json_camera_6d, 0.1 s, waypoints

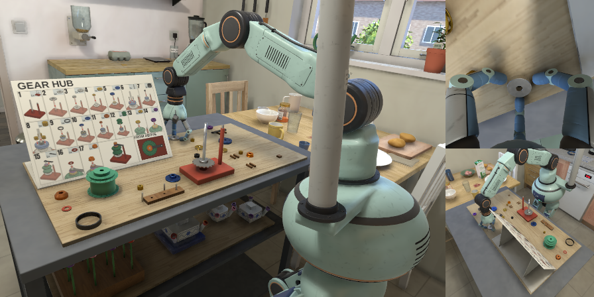R -196 -37 1223, -9 92 39, -93 -21 29, 47, tips 0 -31 133, 27 16 133, -27 16 133. Base. Camera 466, 8 -92 -39
{"arm": {"position": [-0.196, -0.037, 1.223], "rotation": [-0.350, 0.340, -0.873, -0.933, -0.213, 0.291], "gripper": 0.047, "thumb": [0.000, -0.031, 0.133], "index": [0.027, 0.016, 0.133], "middle": [-0.027, 0.016, 0.133]}, "base": [0.000, 0.000, 0.000]}

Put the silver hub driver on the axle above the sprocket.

{"arm": {"position": [-0.196, -0.035, 1.224], "rotation": [-0.345, 0.333, -0.877, -0.934, -0.211, 0.287], "gripper": 0.047, "thumb": [0.000, -0.031, 0.133], "index": [0.027, 0.015, 0.133], "middle": [-0.027, 0.016, 0.133]}, "base": [0.000, 0.000, 0.000]}
